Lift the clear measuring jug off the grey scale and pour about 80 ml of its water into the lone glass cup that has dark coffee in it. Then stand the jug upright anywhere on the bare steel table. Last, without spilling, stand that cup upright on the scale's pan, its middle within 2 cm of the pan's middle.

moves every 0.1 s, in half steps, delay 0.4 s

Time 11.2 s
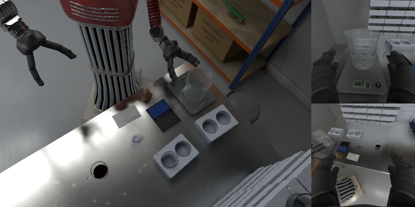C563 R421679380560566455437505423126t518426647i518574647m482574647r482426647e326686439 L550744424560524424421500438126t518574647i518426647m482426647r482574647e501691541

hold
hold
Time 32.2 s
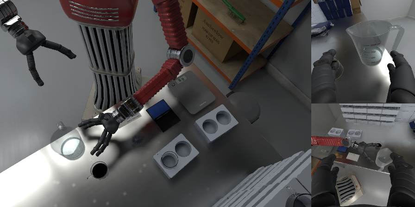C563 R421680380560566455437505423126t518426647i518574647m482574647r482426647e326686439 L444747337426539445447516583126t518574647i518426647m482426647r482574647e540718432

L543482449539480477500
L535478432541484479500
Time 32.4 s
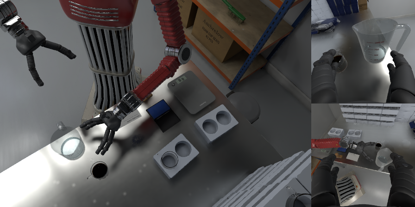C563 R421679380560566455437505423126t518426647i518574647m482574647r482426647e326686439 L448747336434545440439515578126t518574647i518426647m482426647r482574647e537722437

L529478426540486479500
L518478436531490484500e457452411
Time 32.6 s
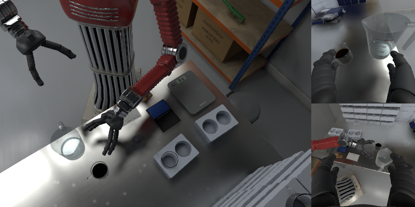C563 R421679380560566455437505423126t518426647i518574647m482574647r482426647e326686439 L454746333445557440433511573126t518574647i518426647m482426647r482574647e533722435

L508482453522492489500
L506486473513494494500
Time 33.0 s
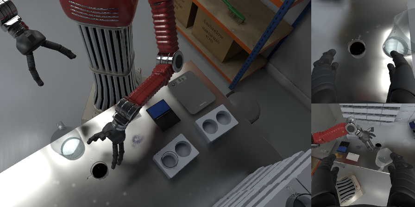C563 R421680380560566455437505423126t518426647i518574647m482574647r482426647e326685439 L461743318460579454426502567126t518574647i518426647m482426647r482574647e525713415

hold
L501498502
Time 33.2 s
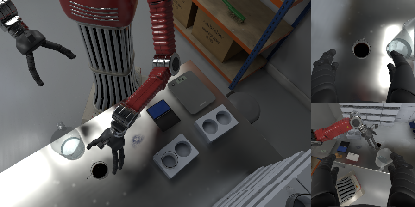C563 R421680380560566455437505423126t518426647i518574647m482574647r482426647e326685439 L461741315463583457424500566126t518574647i518426647m482426647r482574647e523710410

hold
L500498500t500498500i500502500m500502500r500498500
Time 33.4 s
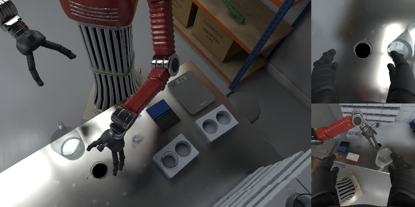C563 R421680380560566455437505423126t518426647i518574647m482574647r482426647e326685439 L461741314464584458424500565126t518574647i518426647m482426647r482574647e522709409

L497504499t500495500i500505500m500505500r500495500
L494514495502500499500t500492500i500508500m500508500r500492500
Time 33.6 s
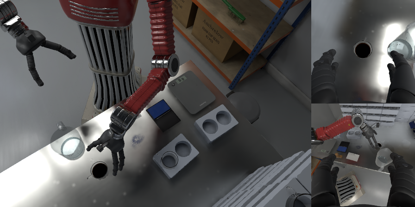C563 R421680380560566455437505423126t518426647i518574647m482574647r482426647e326685439 L461741314464584458424500565126t518574647i518426647m482426647r482574647e522709409

L490528488503500497500t500490500i500510500m500510500r500490500
L484542482505502494500t500490500i500511500m500511500r500489500
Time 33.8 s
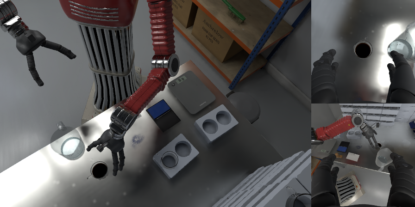C563 R421680380560566455437505423126t518426647i518574647m482574647r482426647e326685439 L462741314464584458424500565126t518573647i518426647m482427647r482573647e522709409

L481550479506502494500t500492500i500511500m500511500r500489500
L483552480506500494500t500494500i500510500m500511500r500490500
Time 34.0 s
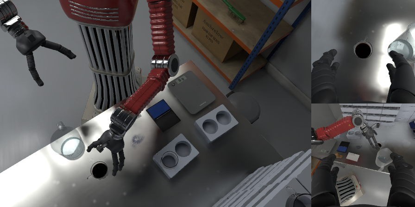C563 R421680380560566455437505423126t518426647i518574647m482574647r482426647e326685439 L461743314465584459424500565122t518569647i518431647m482431647r482569647e521709409

L484544484505500494500t500495500i500511500m500511500r500490500
L485536486505500496500t500495500i500504500m500504500r500496500
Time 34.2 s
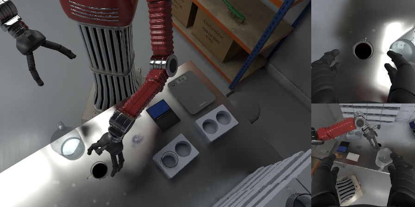C563 R421680380560566455437505423126t518426647i518574647m482574647r482426647e326685439 L459748312466585461424500565109t518562647i518438647m482438647r482562647e518708407

L488528489503500497500t500493500i500504500m500504500r500496500
L491520490501500497500i500499500m500500499r500501500e484484484
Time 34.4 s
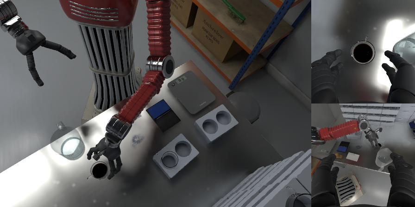C563 R421680380560566455437505423126t518426647i518574647m482574647r482426647e326685439 L457754309468587463424500566098t518558647i518444647m482444647r482556647e514706404

L498512494t500498500i500511500m500511500r500490500
L499506496502500499500t500503500i500500499m500501500r500500499
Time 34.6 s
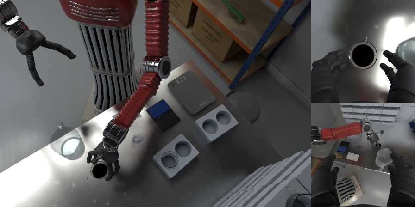C563 R421680380560566455437505423126t518426647i518574647m482574647r482426647e326685439 L456759308469588465425500566089t518555647i518449647m482450647r482551647e510704402

Lt500500499i500502499m500501500r500498499
Lt500498500i500502500m500501500r500497500
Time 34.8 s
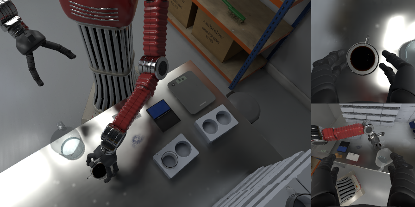C563 R421680380560566455437505423126t518426647i518574647m482574647r482426647e326685439 L455761307470589466425500566085t518551647i518450647m482451647r482551647e509702400

Lt500488499i500516499m500515499r500483499
Lt500498500i500499500m500499500r500500501
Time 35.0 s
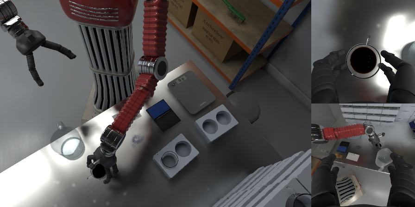C563 R421680380560566455437505423126t518426647i518574647m482574647r482426647e326686439 L455763306470589466425500566080t518551647i518455647m482455647r482546647e508701400

Lt500499500i500499500m500499500r500501500
Lt500499500i500498500m500498500r500502500
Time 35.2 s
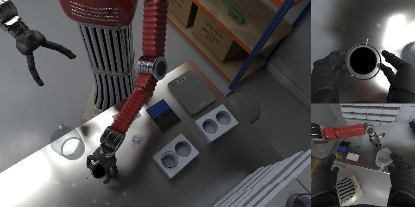C563 R421680380560566455437505423126t518426647i518574647m482574647r482426647e326685439 L454763306470589466425500566082t518551647i518453646m482454647r482547646e507701399

Lt500496500i500505500m500505500r500495500
Lt500495500i500505500m500505500r500495500
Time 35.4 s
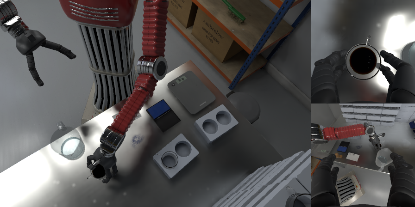C563 R421680380560566455437505423126t518426647i518574647m482574647r482426647e326685439 L455763306470589466425500566067t518544647i518461646m482462646r482538647e507701399

Lt500495500i500505500m500505500r500495500
Lt500495500i500505500m500505500r500495500
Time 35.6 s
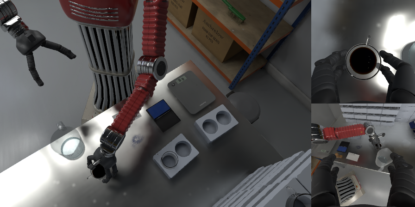C563 R421680380560566455437505423126t518426647i518574647m482574647r482426647e326685439 L454763306470589466425500566074t518546647i518456647m482457647r482543647e507701399

Lt500495500i500505500m500505500r500495500
Lt500495500i500505500m500501500r500499500
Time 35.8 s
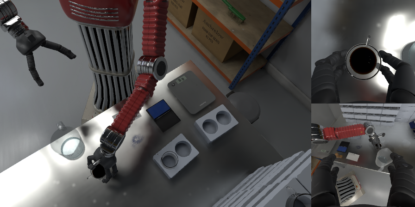C563 R421680380560566455437505423126t518426647i518574647m482574647r482426647e326685439 L455763306470589466425500566067t518543647i518460647m482461647r482539647e507701399

Lt500495500i500499500
Lt500499500i500501500m500501500r500498500
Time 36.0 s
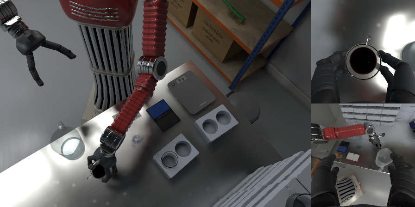C563 R421680380560566455437505423126t518426647i518574647m482574647r482426647e326686439 L454763306470589466425500566062t518540647i518462647m482463647r482538647e508701399

Lt500491498i500515497m500516497r500484497
Lt500482495i500530492m500530492r500471492
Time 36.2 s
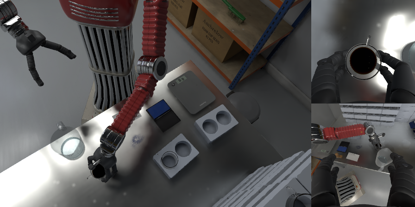C563 R421680380560566455437505423126t518426647i518574647m482574647r482426647e326685439 L455763306470589466425500566058t518537647i518463647m482463647r482538647e508701399

L501496502t500475492i500538487m500538487r500463487
L501488502t500476493
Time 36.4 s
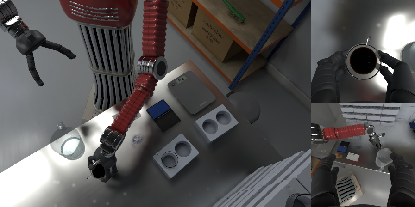C563 R421680380560566455437505423126t518426647i518574647m482574647r482426647e326685439 L455763306470589466425500566058t518536647i518462647m482463647r482538647e507701399

L501476502
L501458502r500465489
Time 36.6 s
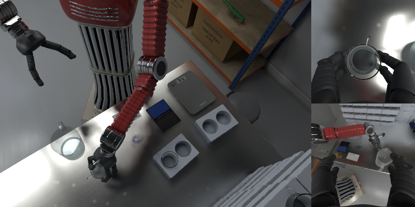C563 R421680380560566455437505423126t518426647i518574647m482574647r482426647e326686439 L455763306470589466425500566054t519535646i518465646m482465646r482536647e507701399

L504444505
L509444510
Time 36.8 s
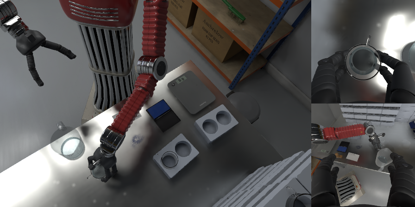C563 R421680380560566455437505423126t518426647i518574647m482574647r482426647e326686439 L455762306471590467425500566053t519534646i518465646m482465646r482535646e508701399

L513454515
L512470513
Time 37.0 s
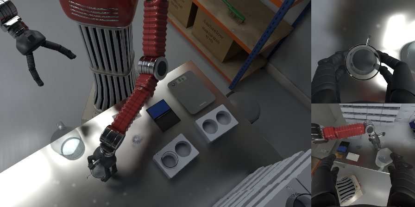C563 R421680380560566455437505423126t518426647i518574647m482574647r482426647e326686439 L455759306470589466425500566053t519534646i518465646m482465646r482535646e509701399

L509482508
hold
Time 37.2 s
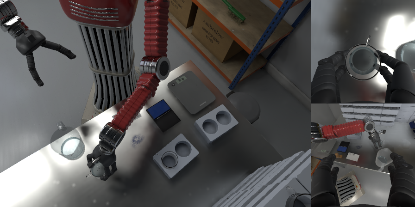C563 R421680380560566455437505423126t518426647i518574647m482574647r482426647e326685439 L455753307471589466425500566053t519534646i518465646m482465646r482535646e512701399

L501494502
hold
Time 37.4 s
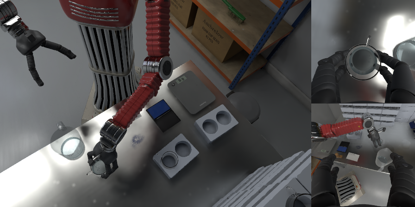C563 R421680380560566455437505423126t518426647i518574647m482574647r482426647e326685439 L457749308470589466425500566053t519534646i518465646m482465646r482535646e514701400

hold
L507492508500498500500
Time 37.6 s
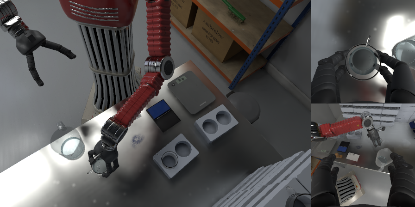C563 R421680380560566455437505423126t518426647i518574647m482574647r482426647e326686439 L457749308470589466425500566053t519534646i518465646m482465646r482535646e515701400

L515488514
L527482525500494500500e527518521
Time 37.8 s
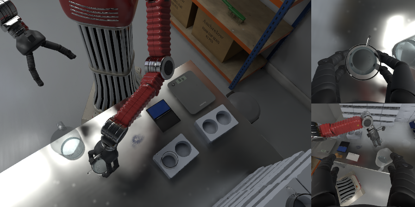C563 R421680380560566455437505423126t518426647i518574647m482574647r482426647e326686439 L457749308470589466425500566053t519534646i518465646m482465646r482535646e515701400

L537476537500492500500e539524530
L554472552500490500500e557528541
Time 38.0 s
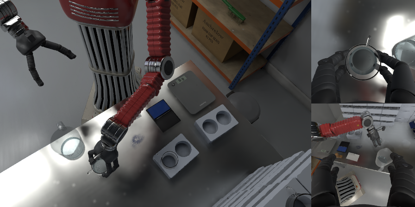C563 R421680380560566455437505423126t518426647i518574647m482574647r482426647e326685439 L458748309471589466424500565053t519534646i518465646m482465646r482535646e516701400

L566470563500486500500t500475493i500538487m500537487r500463488
L575472573500484500500
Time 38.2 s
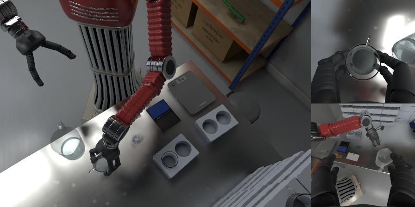C563 R421680379560566455437505423126t518426647i518574647m482574647r482426647e326686439 L460747311471589466423500564053t519534646i518465646m482465646r482535646e518703402

L582476579502482499500
L585480582502482499500e579516570
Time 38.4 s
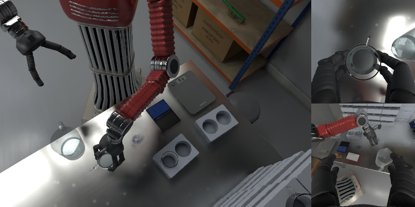C563 R421680380560566455437505423126t518426647i518574647m482574647r482426647e326686439 L466744317473589465421500561053t519534646i518465646m482465646r482535646e525706406

L587482582502482499500e573512573
L587486582502482499500e574506575
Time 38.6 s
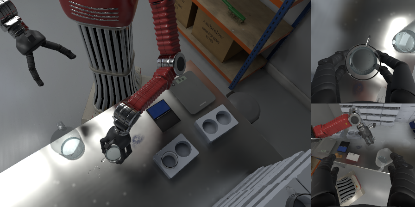C563 R421680380560566455437505423126t518426647i518574647m482574647r482426647e326686439 L474742324475589463417500556053t519534646i518465646m482465646r482535646e533709412

L587490582502482499500e575498577
L584492580502482499500e572490582
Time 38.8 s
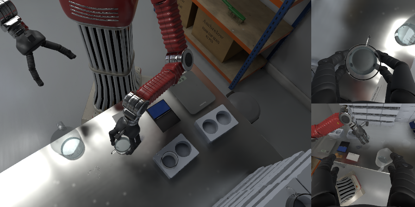C563 R421680380560566455437505423126t518426647i518574647m482574647r482426647e326685439 L483740333478590462413500550053t519534646i518465646m482465646r482535646e542711420

L584494580502482499500e569484587
L587496582502482499500e567478592
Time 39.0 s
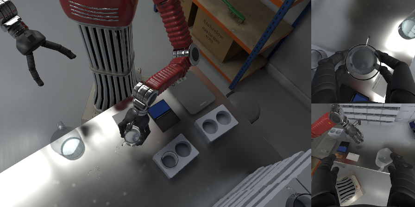C563 R421680380560566455437505423126t518426647i518574647m482574647r482426647e326686439 L493738342480590460410500544053t519534646i518465646m482465646r482535646e550711428

L589498583502482499500e565472599
L588498581502482499500e557466602
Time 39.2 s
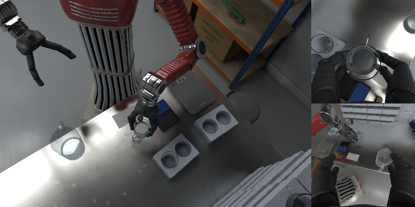C563 R421680380560566455437505423126t518426647i518574647m482574647r482426647e326686439 L502738350483590460407500538053t519534646i518465646m482465646r482535646e558710437

L585498578502482499500e546464605
L591502576502482499500e533464611
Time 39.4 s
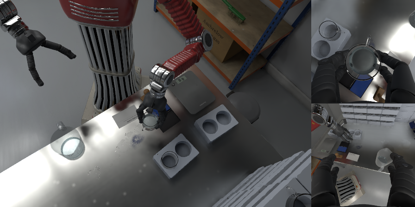C563 R421680380560566455437505423126t518426647i518574647m482574647r482426647e326686439 L512738359486590459405500532053t519534646i518465646m482465646r482535646e566708448

L594506573502482499500e517468614
L596510571502482499500e504472612
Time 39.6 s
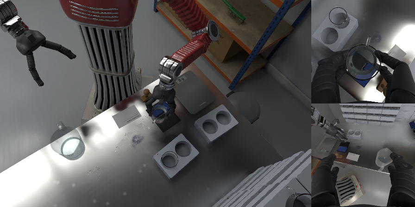C563 R421680380560566455437505423126t518426647i518574647m482574647r482426647e326686439 L521738368488590458403499525053t519534646i518465646m482465646r482535646e572705459

L593512569502482499500e490478608
L589518577501482497500
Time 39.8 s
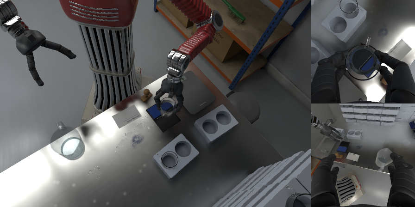C563 R421679380560566455437505423126t518426647i518574647m482574647r482426647e326686439 L531738376491590458402499519053t519534646i518465646m482465646r482535646e576701471

L578524580501484497500
L562536577501484497500
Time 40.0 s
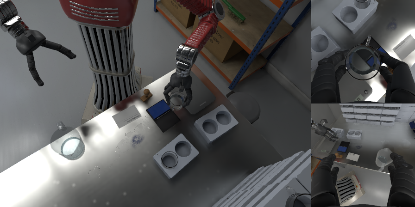C563 R421679380560566455437505423126t518426647i518574647m482574647r482426647e326685439 L541739383493591458401499513053t519534646i518465646m482465646r482535646e577697483

L548548567501486497500
L532552549502492499500
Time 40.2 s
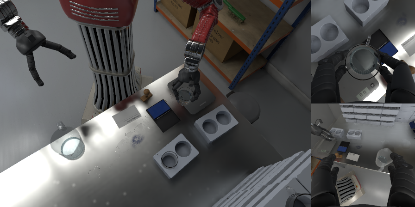C563 R421680380560566455437505423126t518426647i518574647m482574647r482426647e326686439 L551741392496591458400499506053t519534646i518465646m482465646r482535646e574695495

L520546529500494500500
L511536513
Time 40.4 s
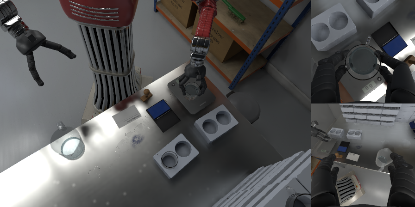C563 R421679380560566455437505423126t518426647i518574647m482574647r482426647e326686439 L559745400499591458400499500053t519534646i518465646m482465646r482535646e570693506

L504524505
L501514502
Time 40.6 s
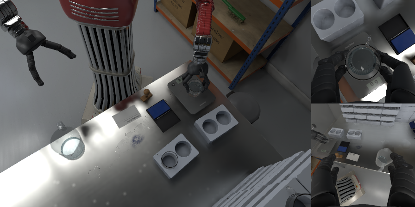C563 R421679380560566455437505423126t518426647i518574647m482574647r482426647e326686439 L562751406501591459400500497053t519534646i518465646m482465646r482535646e567692512

L498510501
hold
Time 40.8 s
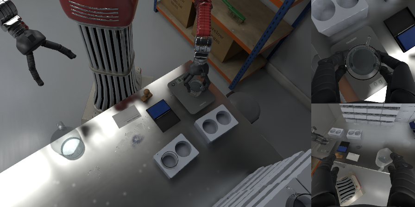C563 R421679380560566455437505423126t518426647i518574647m482574647r482426647e326686439 L564756407502591458400500495053t519534646i518465646m482465646r482535646e565693513

L500498500
hold
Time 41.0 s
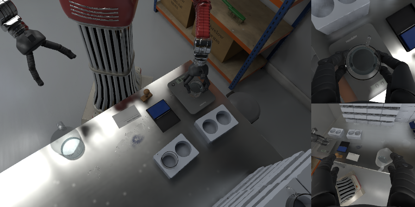C563 R421679380560566455437505423126t518426647i518574647m482574647r482426647e326686439 L564758407502591459400500495053t519534646i518465646m482465646r482535646e564694513

hold
hold
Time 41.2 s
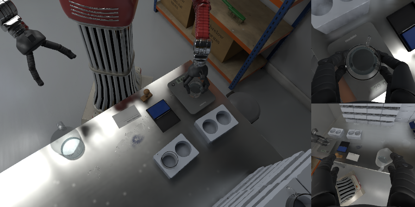C563 R421679380560566455437505423126t518426647i518574647m482574647r482426647e326686439 L564758407502591458400500495053t519533646i518465646m482465646r482535646e564694513

hold
Lt499480495i500533490m500532490r500468491
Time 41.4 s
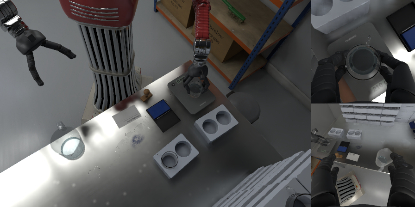C563 R421679380560566455437505423126t518426647i518574647m482574647r482426647e326686439 L564758407502591458400500495053t519534646i518465646m482465646r482535646e564694513

Lt499495499i500513498m500513498r500488498
Lt499512501i500492501m500491501r500509501
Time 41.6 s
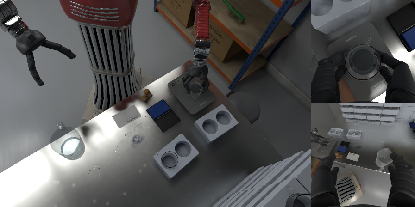C563 R421679380560566455437505423126t518426647i518574647m482574647r482426647e326686439 L564758407502591458400500495053t519533646i518465646m482465646r482535646e564694513

Lt500516500i500485500m500485500r500515500
L500500500t500517501i500482500m500482500r500516500
